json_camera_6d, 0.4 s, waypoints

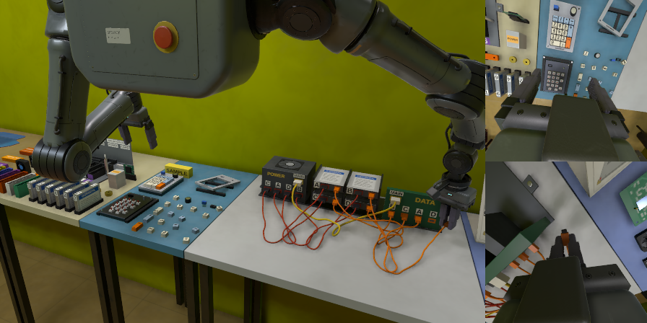R 592 176 1023, 10 89 44, 60 30 -74, 13. L -337 -64 1167, 10 81 57, 91 15 -37, 94. Base. Camera 593, 1 -93 -36
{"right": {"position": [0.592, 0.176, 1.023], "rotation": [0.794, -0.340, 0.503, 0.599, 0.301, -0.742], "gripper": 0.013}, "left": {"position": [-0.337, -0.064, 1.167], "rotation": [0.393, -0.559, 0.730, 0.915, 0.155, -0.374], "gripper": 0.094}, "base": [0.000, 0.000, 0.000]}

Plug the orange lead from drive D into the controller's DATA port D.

{"right": {"position": [0.581, 0.174, 1.029], "rotation": [0.585, -0.418, 0.695, 0.808, 0.225, -0.545], "gripper": 0.000}, "left": {"position": [-0.337, -0.064, 1.166], "rotation": [0.393, -0.559, 0.730, 0.915, 0.155, -0.374], "gripper": 0.094}, "base": [0.000, 0.000, 0.000]}
